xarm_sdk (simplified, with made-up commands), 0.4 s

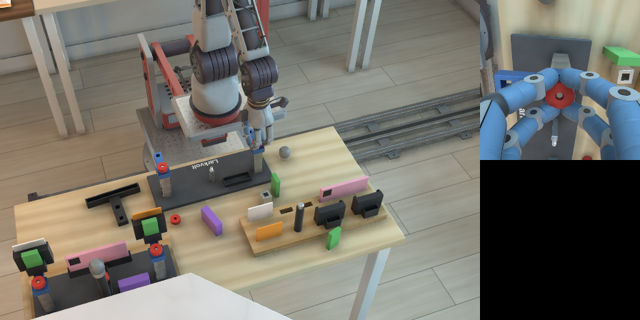R 631 23 136, 0 0 -100, 100 9 0, 0, tips 19 -9 146, 18 8 146, -18 8 146, -18 -8 145. Base. Camera 1684 -419 1311, -63 23 -74, 35 94 0
arm.set_servo_cartesian([630.9, 23.3, 136.2, -179.9, 0.0, 95.0])
arm.set_gripper_position(3)
arm.move_thumb(18.8, -8.6, 146.0)
arm.move_index(18.4, 7.8, 145.5)
arm.move_middle(-18.4, 8.1, 145.9)
arm.move_ring(-18.4, -8.0, 145.3)
base.move(0.0, 0.0, 0.0)

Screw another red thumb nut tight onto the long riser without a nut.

arm.set_servo_cartesian([630.7, 23.2, 136.3, -180.2, 0.0, 84.7])
arm.set_gripper_position(0)
arm.move_thumb(18.8, -1.7, 143.1)
arm.move_index(18.4, -1.3, 141.5)
arm.move_middle(-18.4, -2.9, 140.9)
arm.move_ring(-18.4, 0.4, 141.3)
base.move(0.0, 0.1, 0.0)
